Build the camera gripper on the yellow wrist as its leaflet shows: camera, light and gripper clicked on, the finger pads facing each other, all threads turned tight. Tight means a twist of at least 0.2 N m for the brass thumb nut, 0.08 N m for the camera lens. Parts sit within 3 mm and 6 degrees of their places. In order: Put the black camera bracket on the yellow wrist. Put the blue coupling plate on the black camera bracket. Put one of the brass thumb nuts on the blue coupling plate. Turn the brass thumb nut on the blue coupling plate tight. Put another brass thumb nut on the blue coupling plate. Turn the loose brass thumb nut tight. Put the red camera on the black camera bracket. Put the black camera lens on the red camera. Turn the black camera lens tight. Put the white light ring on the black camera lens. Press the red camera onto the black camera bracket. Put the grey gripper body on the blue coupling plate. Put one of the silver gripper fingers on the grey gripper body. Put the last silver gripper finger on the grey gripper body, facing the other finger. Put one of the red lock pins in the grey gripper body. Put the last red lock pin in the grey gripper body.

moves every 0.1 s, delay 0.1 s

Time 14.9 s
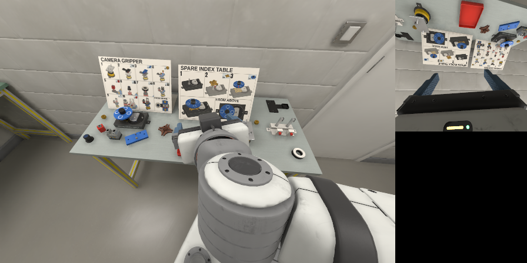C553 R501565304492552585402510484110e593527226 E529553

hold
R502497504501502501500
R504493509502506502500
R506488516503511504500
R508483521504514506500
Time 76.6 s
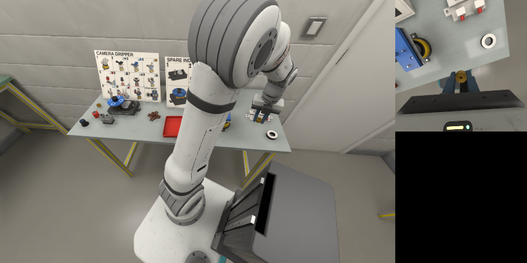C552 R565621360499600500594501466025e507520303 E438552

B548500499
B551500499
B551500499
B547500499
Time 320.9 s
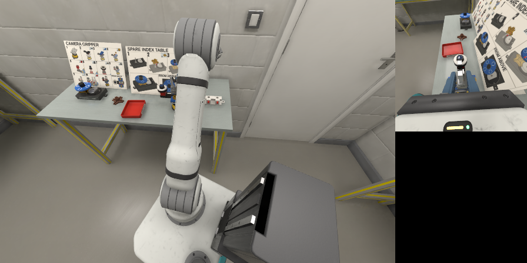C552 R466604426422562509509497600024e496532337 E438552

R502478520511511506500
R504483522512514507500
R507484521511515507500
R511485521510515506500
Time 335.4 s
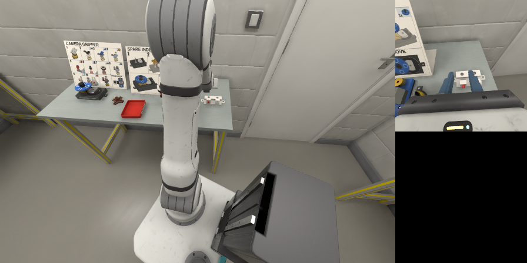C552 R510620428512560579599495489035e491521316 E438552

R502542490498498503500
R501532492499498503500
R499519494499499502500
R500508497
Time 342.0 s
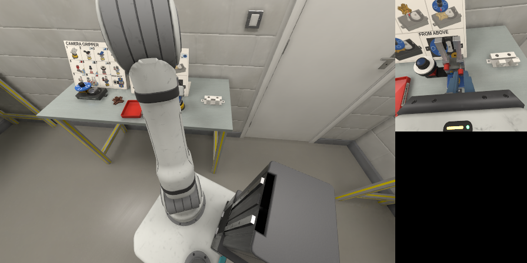C552 R465622415505566575600500493011e477518308 E438552

hold
hold
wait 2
R500500504
R501500508
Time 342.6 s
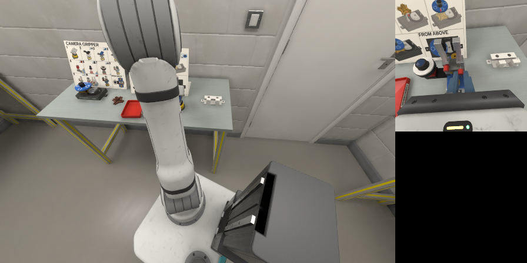C552 R465622416505566575600500493011e477518309 E438552

R501500509
R501499507
hold
R500500502
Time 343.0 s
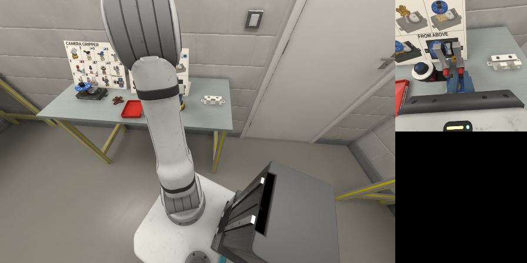C552 R465622419505566575600500493011e477519311 E438552

hold
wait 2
R500500501500501500513
hold
hold
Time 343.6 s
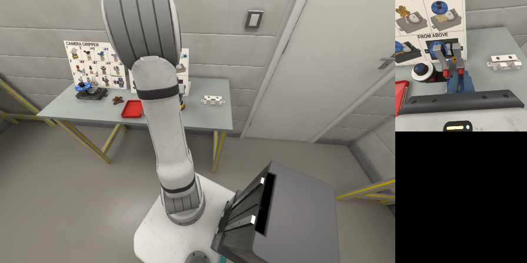C552 R465622420506566575600500492011e477519311 E438552

hold
hold
hold
R500497498
R500491496
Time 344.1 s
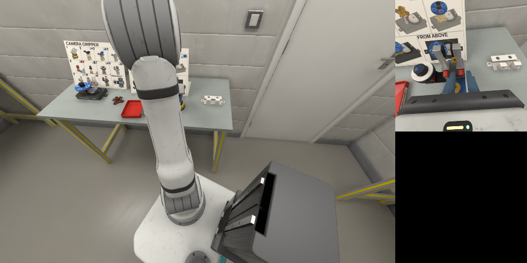C552 R465622420506566575600500492024e477519311 E438552

R500486494
R500484493499500500500
R500483492
R500480491
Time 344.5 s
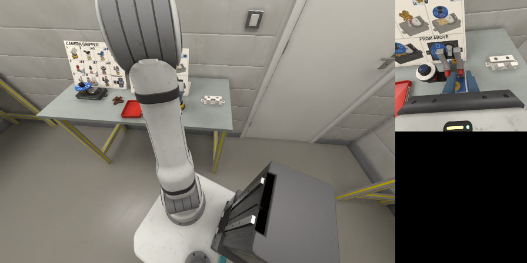C552 R465618418506566575600500492024e478518307 E438552

R500477488500500499500
R499474485501501499500
R498471480500501500536
R498470475
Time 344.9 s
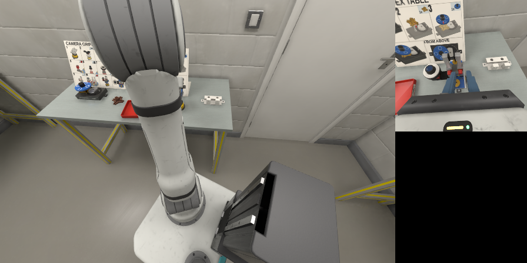C552 R465609414506566575600500492024e480515296 E438552

R498473475
R497481480499499500500
R497489488
hold
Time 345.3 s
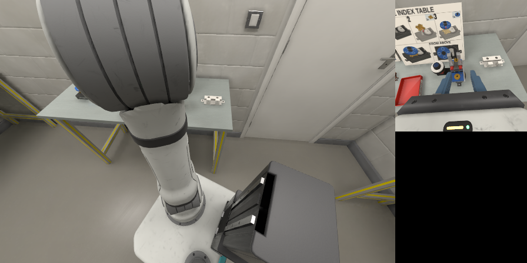C552 R464598404507565576600500491044e483514282 E438552

hold
hold
hold
hold
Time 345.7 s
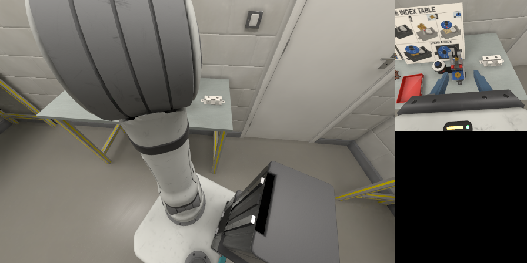C552 R464596402506566575600500492060e484514280 E438552

hold
hold
hold
hold
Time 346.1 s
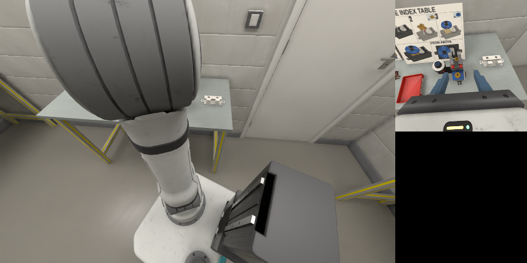C552 R464596402506566575600500492060e483514280 E438552

hold
hold
hold
hold
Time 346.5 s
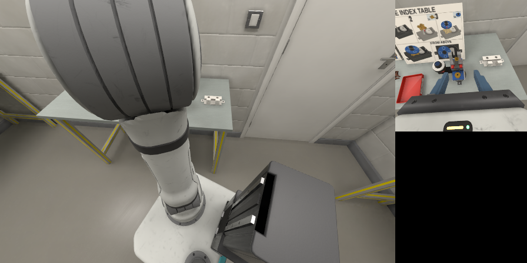C552 R464596402506566575600500492060e483514280 E438552

done
